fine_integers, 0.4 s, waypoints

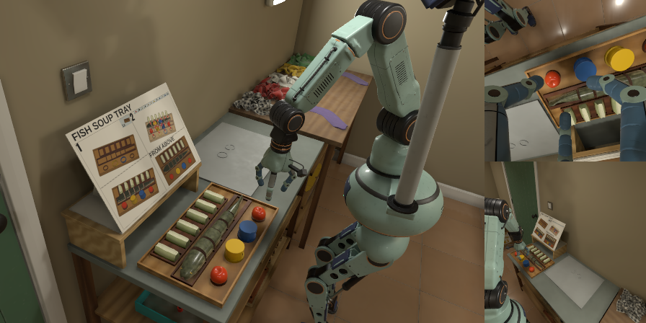R 290 332 196, 1 0 -100, 78 63 1, 64, tips 0 -40 146, 35 20 146, -35 20 146. Base. Camera 93 1206 885, 27 -78 -56, -91 -40 11
29036,33190,19603,13439,28295,66,6447,0,-4040,14635,3464,1997,14592,-3485,2025,14636,0,0,0

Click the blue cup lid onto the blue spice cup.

done
